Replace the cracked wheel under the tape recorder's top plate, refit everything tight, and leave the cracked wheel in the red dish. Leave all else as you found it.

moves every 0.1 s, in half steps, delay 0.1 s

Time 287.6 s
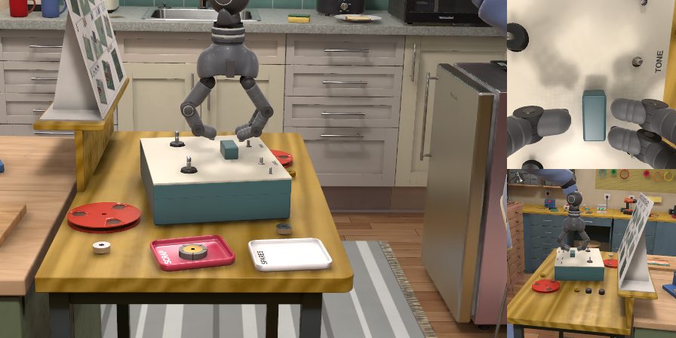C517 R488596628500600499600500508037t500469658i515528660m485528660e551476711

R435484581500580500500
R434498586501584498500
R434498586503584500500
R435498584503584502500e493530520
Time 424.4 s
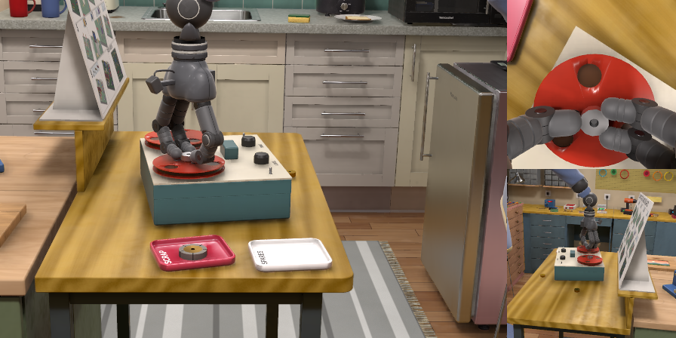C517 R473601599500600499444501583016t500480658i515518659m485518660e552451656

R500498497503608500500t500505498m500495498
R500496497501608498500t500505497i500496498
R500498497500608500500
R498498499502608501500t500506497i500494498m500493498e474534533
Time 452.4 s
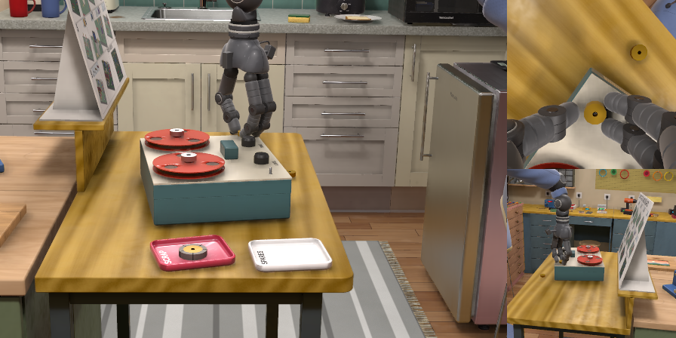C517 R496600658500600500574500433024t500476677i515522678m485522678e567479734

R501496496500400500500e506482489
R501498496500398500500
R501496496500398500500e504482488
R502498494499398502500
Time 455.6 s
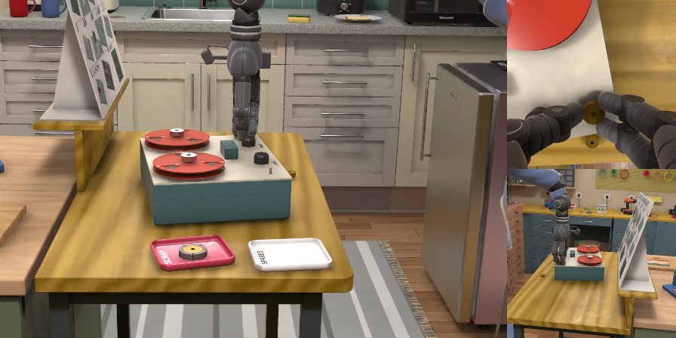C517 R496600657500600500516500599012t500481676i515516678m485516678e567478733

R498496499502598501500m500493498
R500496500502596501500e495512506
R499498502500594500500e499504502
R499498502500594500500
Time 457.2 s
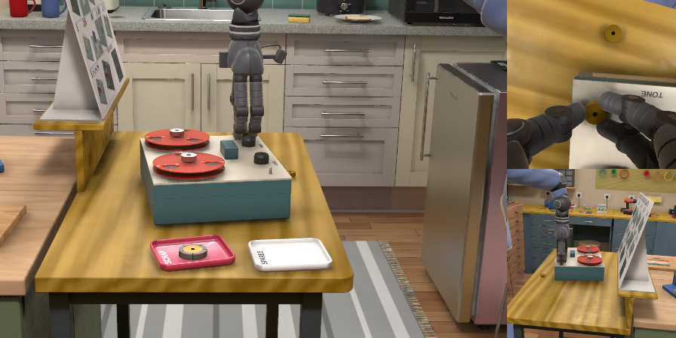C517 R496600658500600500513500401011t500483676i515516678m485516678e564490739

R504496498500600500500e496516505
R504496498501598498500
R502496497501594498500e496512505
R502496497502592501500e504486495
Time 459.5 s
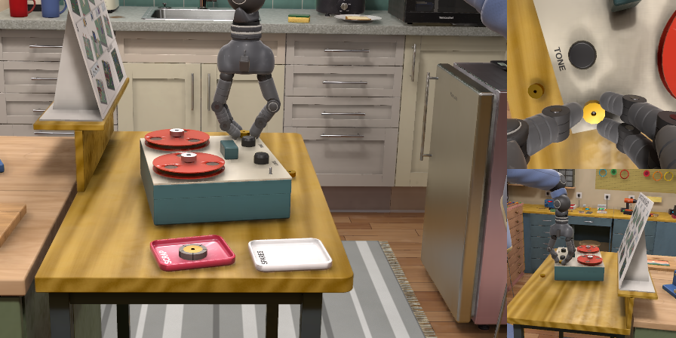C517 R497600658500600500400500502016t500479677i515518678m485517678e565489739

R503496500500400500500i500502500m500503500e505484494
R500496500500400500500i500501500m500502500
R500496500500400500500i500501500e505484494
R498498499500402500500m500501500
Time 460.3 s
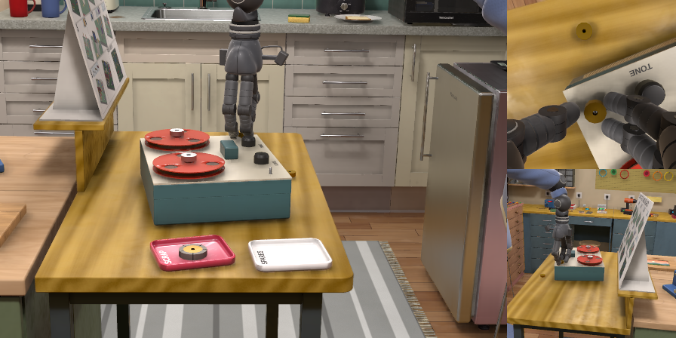C517 R496600658501600500485500401023t500476677i515522678m485522678e567482736

R500496497500408500500e499502502
R500496497500404500500
R500498497500402500500e501494496
R499496494500400500500
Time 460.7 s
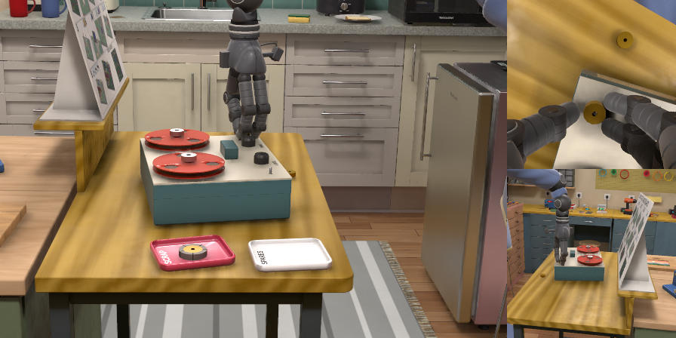C517 R496600658501600500551500414023t500476677i515522678m485522678e567480734

R500496493500400500500e503484490
R501498496500400500500
R501498496499402502500e505484491
R501498496499402502500
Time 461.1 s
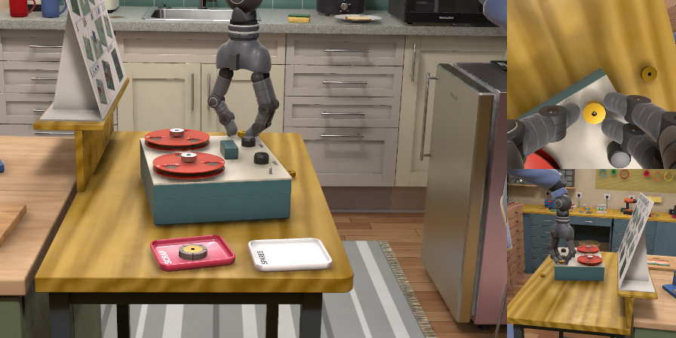C517 R495600658500600500595500469023t500476677i515522678m485522678e567477732

R501496496500400500500e504482488
R504498495500400500500
R504496495500400500500e507482488
R504496495500400500500
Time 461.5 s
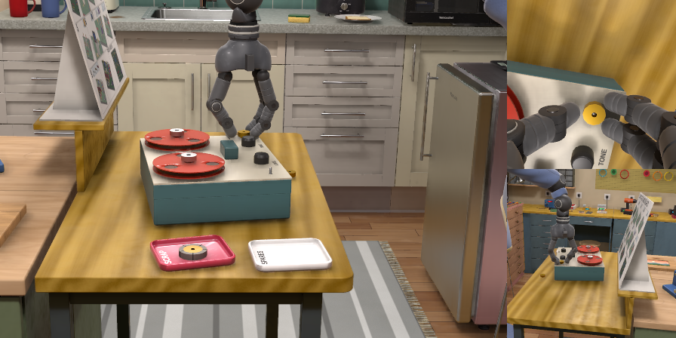C517 R495600657500600500592500540023t500476677i515522678m485522678e568472729

R502498497500400500500e505482486
R504498495500402500500
R504496498500402500500e506482489
R505496496500400500500
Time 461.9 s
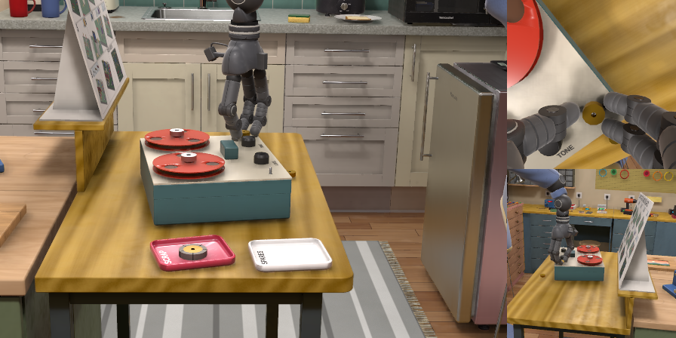C517 R496600657500600500543500590023t500476677i515522678m485522678e570468726

R506498499500400500500e507482488
R504498498500400500500
R503498500500402500500e507482485
R504498498498402499500
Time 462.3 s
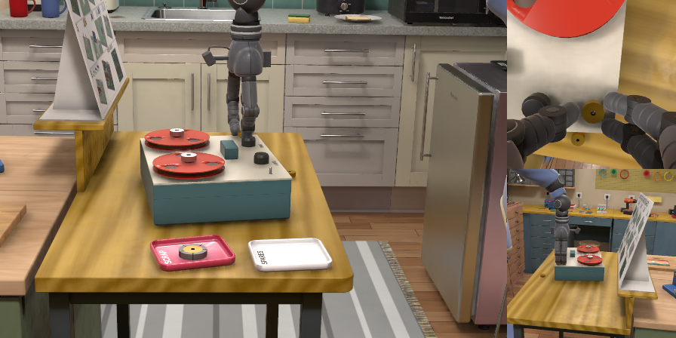C517 R496600657500600500472500596023t500476677i515522678m485522678e571463722

R503498500498402499500e507482485
R503498500500426500500
R501498498500464500500
hold
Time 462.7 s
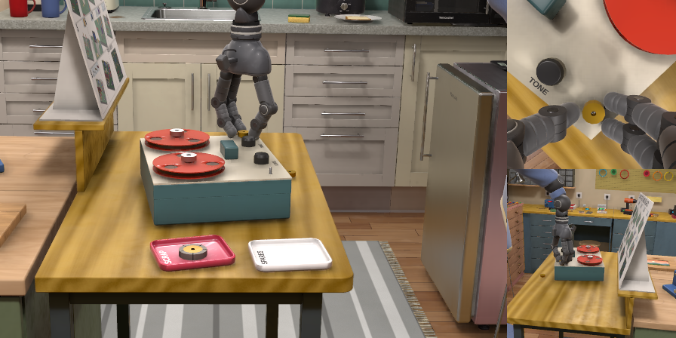C517 R497600657500600500419500559023t500476677i515522678m485522678e573459718

R501498498
Rt500501500
Rt500505500i500496500m500495500
R502498497502504501500e495516516
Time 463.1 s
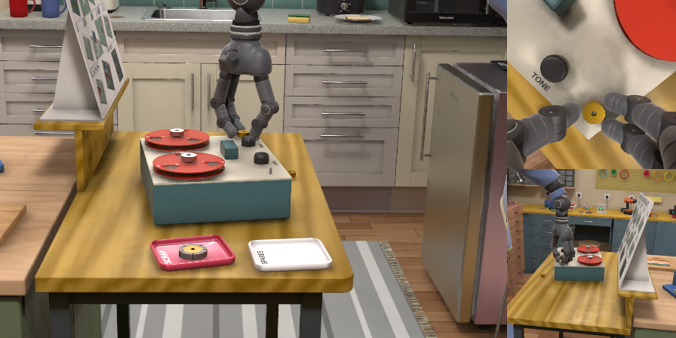C517 R497600657501600500417501556023t500476677i515522678m485522678e573459718

R502498497502508501500t500505500i500496500e494520521
R501498498500508500500t500501500i500496500m500495500e496514515
R500498497500530500500t500502499i500499500m500499500e494512511
R501498496500566500500t500506498i500497499m500497499
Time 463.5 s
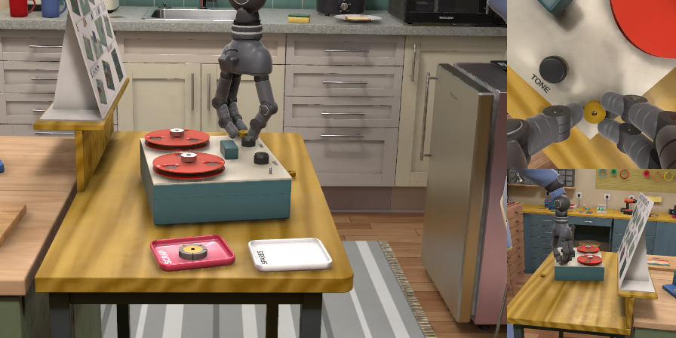C517 R497600657500600500419500559015t500480677i515518678m485517678e572461721

R501498496500592500500t500510496i500495498m500495498
R500498497502600501500t500510496m500494497e491524518
R497498498502600501500i500494498m500493498
R498496499502598501500t500509497e491522515
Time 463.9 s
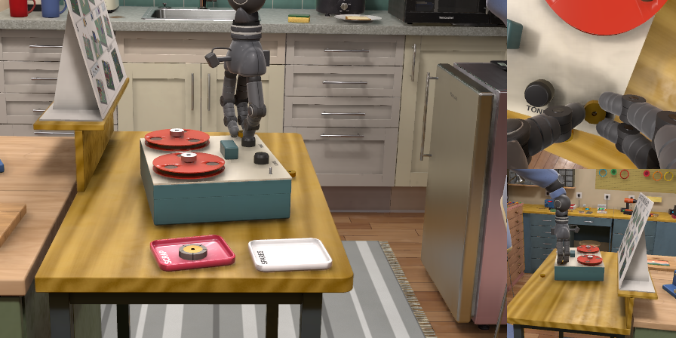C517 R497600657500600499465500594012t500482676i515517677m485516678e571465724

R498496499500598500500m500494498
R498498499500600500500e491522515
R498498499500600500500
R500496500502600501500
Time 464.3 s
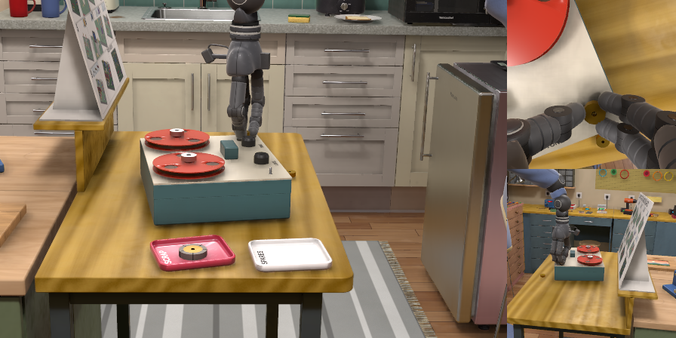C517 R496600657500600499535501594011t500482676i515516677m485516678e569470727

R500498500502600501500e493522512
R499498502500600500500
R500496500500600500500
R502496501501600498500e493522512
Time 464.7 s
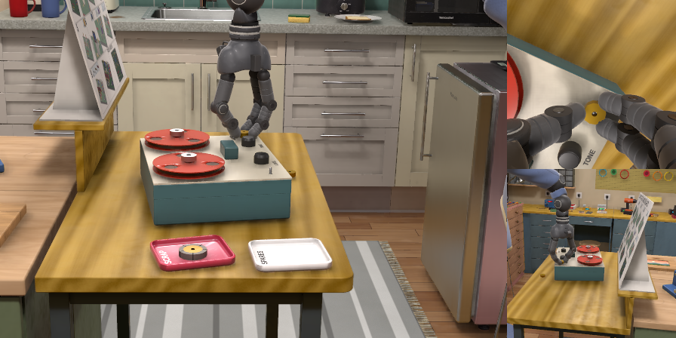C517 R495600657499600500588501547011t500482676i515516677m485516678e568474730

R502498501501598498500
R502498501503598500500e494516511
R503496502502600501500
R503496500500600500500e495520514
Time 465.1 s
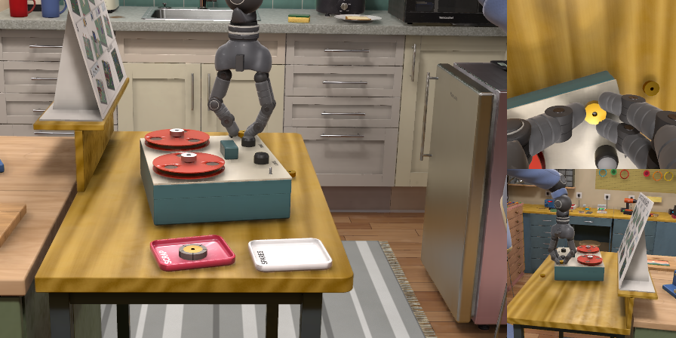C517 R495600658500600500597500477011t500483676i515516678m485516678e567478733

R504498501500600500500
R504496501500600500500e494520511
R504496498500600500500
R504498498501600498500
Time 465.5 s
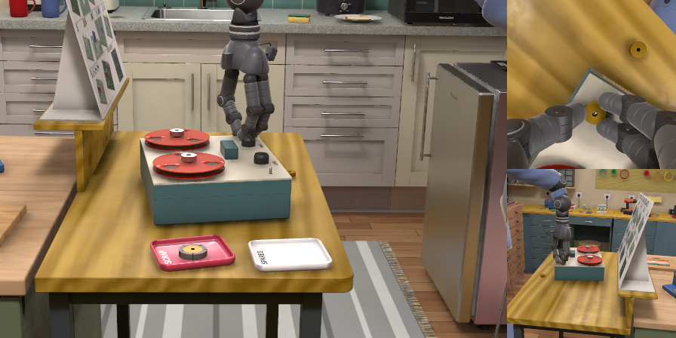C517 R496600658500600500558500418011t500483676i515517678m485516678e567482736

R504496498501600498500e495520509
R504496498500600500500
R505496496500600500500e499518512
R504496498500598500500
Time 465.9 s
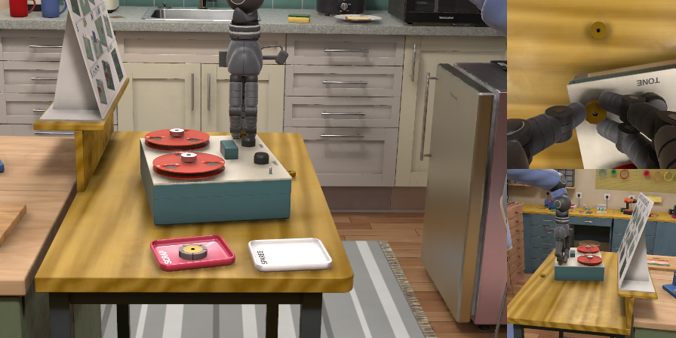C517 R496600658500600500489500401011t500483676i515517678m485516678e566486738

R504496495500598500500e495516506
R504496495500600500500
R502496494500600500500
R501498496500600500500e494518505
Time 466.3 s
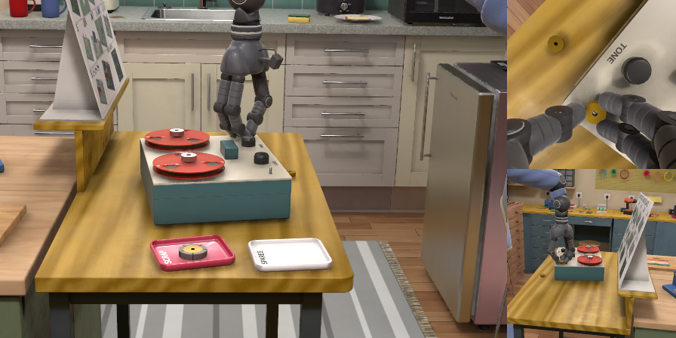C517 R497600658500600500426500432011t500483676i515517678m485516678e565489739

R501496496502600501500
R501496496502600501500
R501498496500582500500e497516508
R500496497500544500500
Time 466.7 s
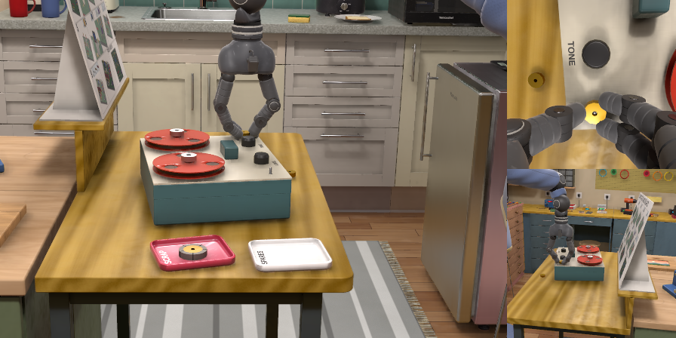C517 R497600658500600500400500498011t500483676i515517678m485516678e564492740

hold
hold
R501496498500496500500t500507497i500495498e504494501
R501496498500494500500t500503499i500498499m500498499e507486498
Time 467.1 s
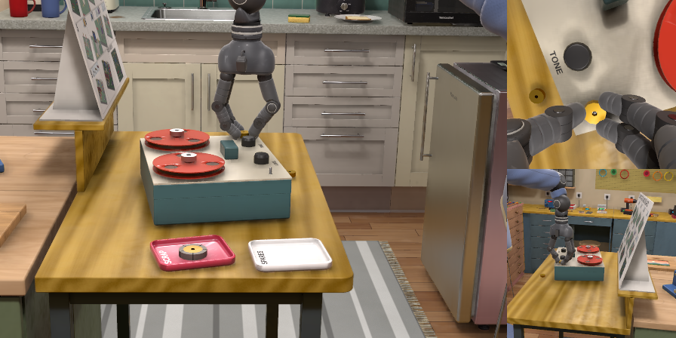C517 R497600657500600500402500518011t500483676i515517678m485516678e564493740

R501496498500492500500t500499500i500501500m500501500e508480493
R501496498500486500500t500498500i500502500m500502500e508480493
R501496498500454500500t500497500i500503500m500503500
R503498500500422500500t500496500i500504500m500504500e506484495
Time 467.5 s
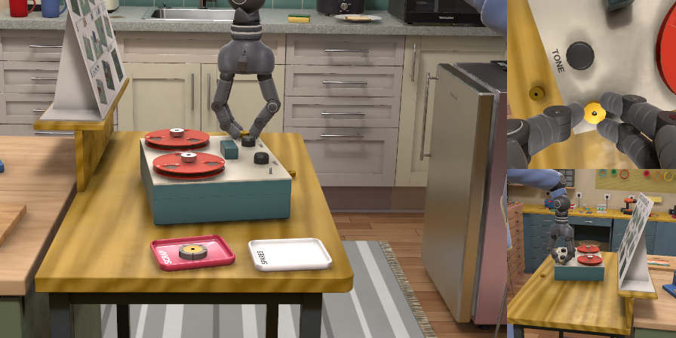C517 R497600658501600500401501512015t500481677i515518678m485517678e565488739

R500496500499404502500m500504500
R500494500499400502500t500498500e506486495
R500498500500400500500t500499500
R500498500500400500500e503486492
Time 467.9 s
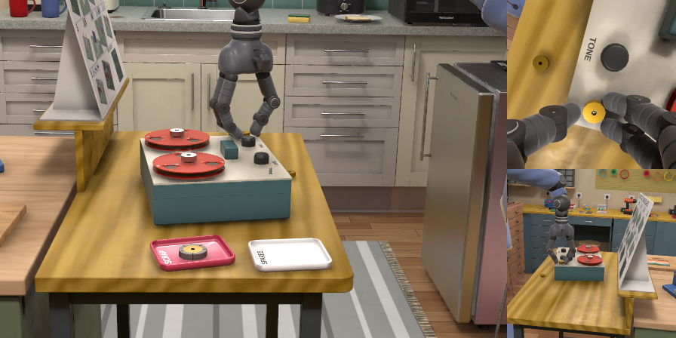C517 R497600658500600499413500451022t500477677i515522678m485521678e566485737

R500498500500402500500
R501496498500400500500e505484491
R500496497500400500500
R500496497500404500500e498500499
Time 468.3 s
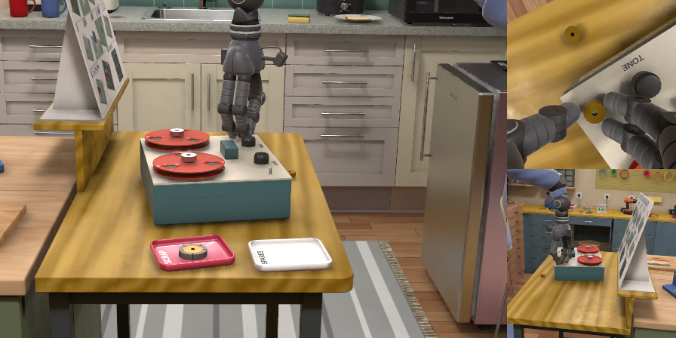C517 R496600658501600500467500406023t500477677i515522678m485522678e567481735

R500496497500406500500
R498498499500406500500
R498496496499404502500e503486492
R499496494499402502500
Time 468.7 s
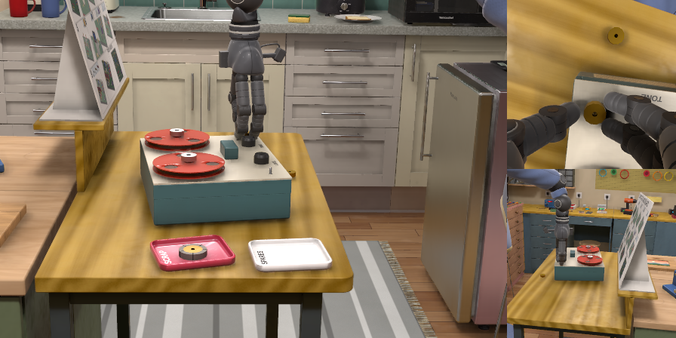C517 R496600658501600500535500406023t500477677i515522678m485522678e567480734

R501498496500402500500
R501498496500400500500e503484487
R500498497500400500500
R501496496502400501500
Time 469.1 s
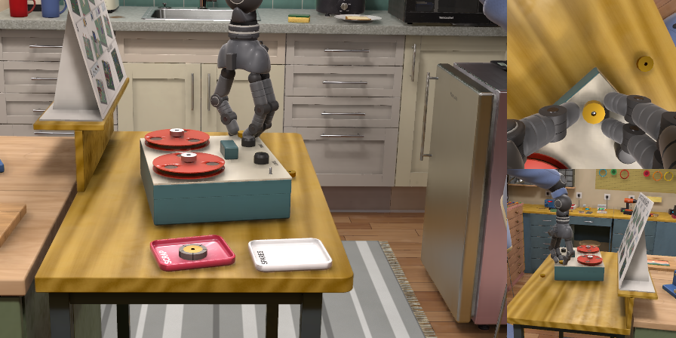C517 R496600658501600500588499452023t500477677i515522678m485522678e568476732

R502498494499402502500e504484488
R502498497499402502500
R502496497500400500500
R504498495500400500500e503484487
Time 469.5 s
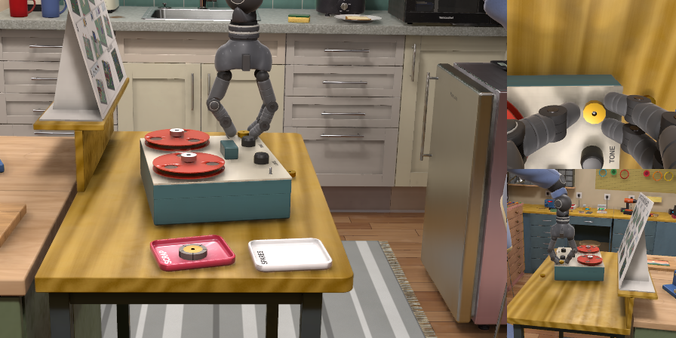C517 R495600657500600500598500522023t500477677i515522678m485522678e569471729

R502496494500400500500
R504496495500400500500e507480485
R505496496500402500500
R506498499500402500500e507484488
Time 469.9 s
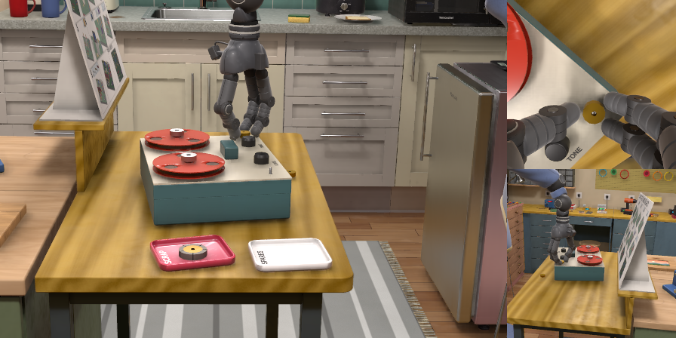C517 R496600657500600500558500581023t500477677i515522678m485522678e570467725

R504496498499400502500
R504498498500400500500e505482486
R502498497500400500500
R502498497500402500500e505480481
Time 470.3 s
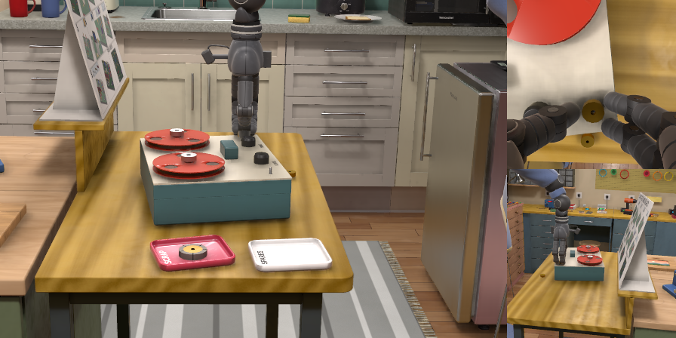C517 R496600657500600500490500599023t500477677i515522678m485522678e572463722

R504498498500400500500
R504498501500402500500
R503498500500426500500e503488490
R503498500500464500500
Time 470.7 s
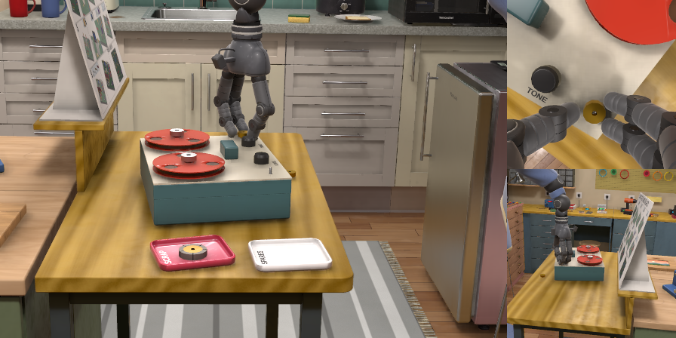C517 R497600657500600500427500568023t500477677i515522678m485522678e573458718

hold
hold
Rt500501500i500499500
R502498497500504500500t500505500i500495500m500495500e494512511
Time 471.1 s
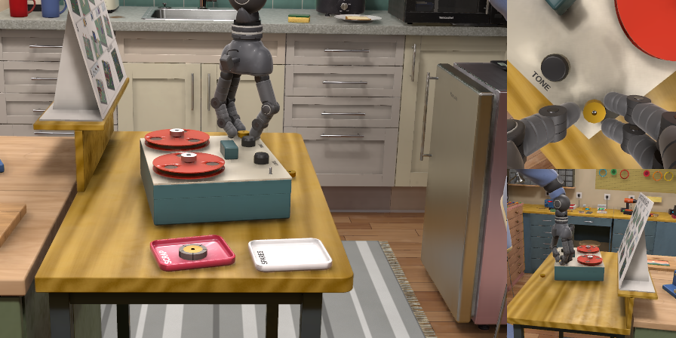C517 R497600657500600500417500556023t500477677i515522678m485522678e573457717

R501498496500506500500e493520520
R500498497500508500500t500505500i500495500e492526524
R501498498500514500500t500501500i500499500m500499500e490532530
R501498496500544500500t500505498i500497499m500497499e478570559
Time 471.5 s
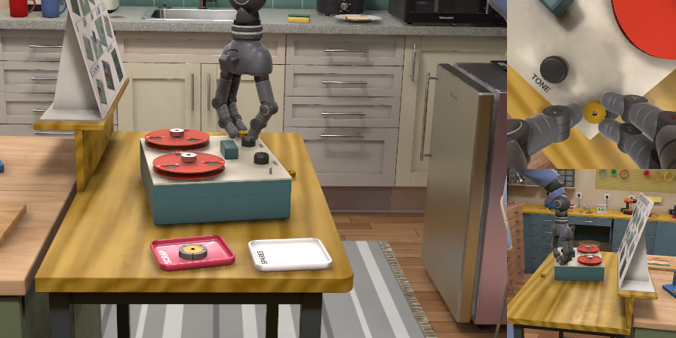C517 R497600657500600500419500559016t500480677i515519678m485518678e573460720

R500498497500578500500t500510496i500493497m500494498e474586566
R498500499500596500500t500511496i500491497m500492497
R500498497502598501500t500511495i500492497m500492497
R500498497503600500500
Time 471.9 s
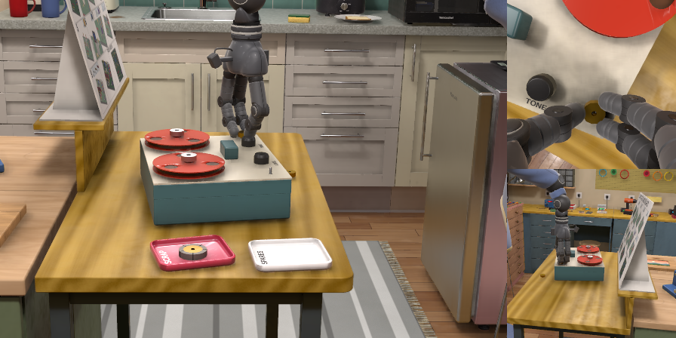C517 R497600657500600499455501589012t500482676i515516677m485516677e569473730

R500498497503600500500i500494498m500494498
R498498499500598500500e493520510
R500498500500598500500
R500496500500600500500
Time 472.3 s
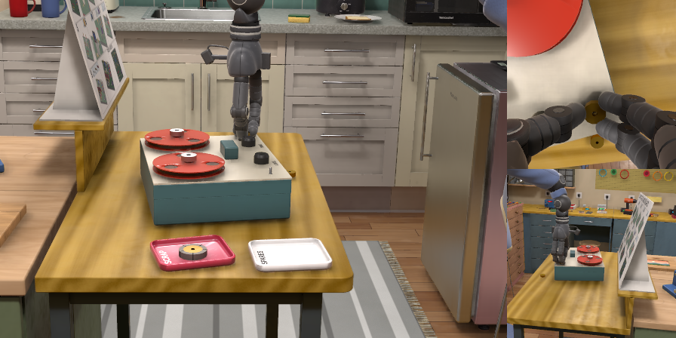C517 R496600657500600500524500597011t500483676i515516677m485516677e567477732

R500498500502600501500e491520511
R500498500503598500500
R500498500501596498500e496506502
R502498501500592500500e502502501
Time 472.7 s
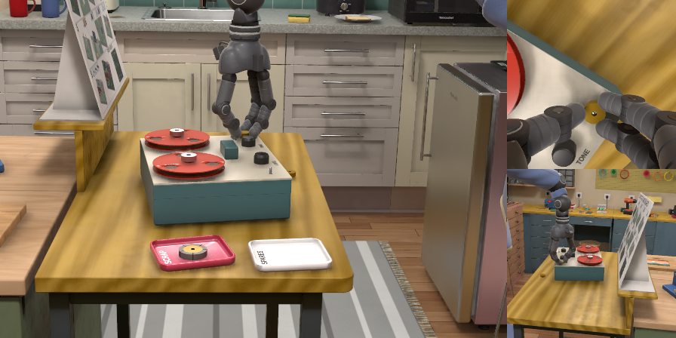C517 R496600657500600500582500557011t500483676i515516677m485516677e566481734

R502496501502592501500
R502498501502596501500e495518509
R503498502500598500500
R504498501500600500500e496520512
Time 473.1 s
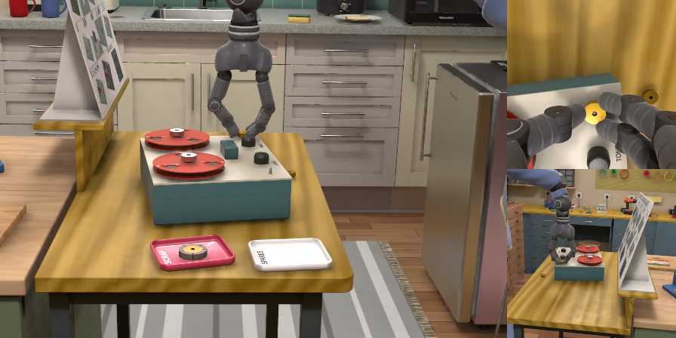C517 R495600658500600500600500492011t500483675i515516677m485516677e566482735

R504498501500596500500
R504498501501582498500
R503498500501570498500e495514506
R504498498500564500500e500500500
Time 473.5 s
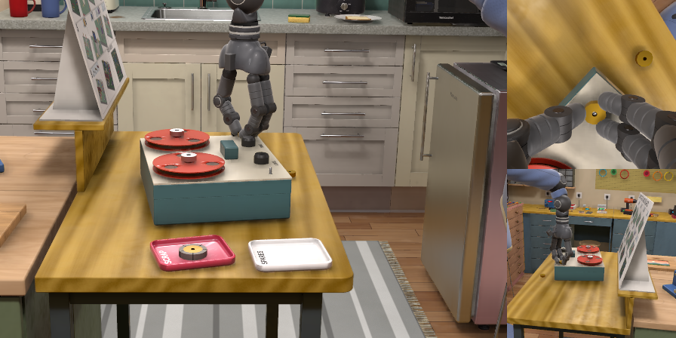C517 R496600658500600500573500432011t500483675i515516677m485516677e565486737

R504498498502564501500e507480490
R504498498500564500500e506484492
R504498498500564500500
R504498498500564500500
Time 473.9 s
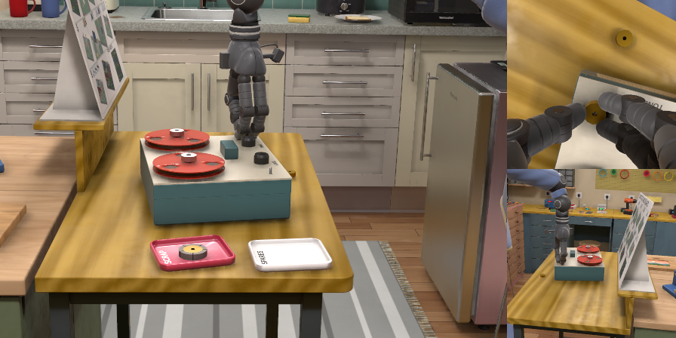C517 R496600658500600500535500406011t500483675i515516677m485516677e566483736

R504498498500564500500
R504498498500564500500e496512505
R505498496500564500500t500510497m500492497
R504498495500564500500
